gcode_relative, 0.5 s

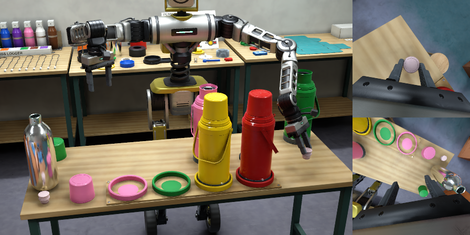R 493 -380 410, 0 0 -100, 59 -81 0, 68. L 569 419 110, 35 33 -88, 68 -73 0, 39. Base. Camera 2063 -329 973, -90 13 -41, 15 99 -1

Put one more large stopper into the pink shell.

T2 G91 G1 X-56.6 Y-44.1 Z92.7 A-0.1 B0.1 C-4.3 S29.3
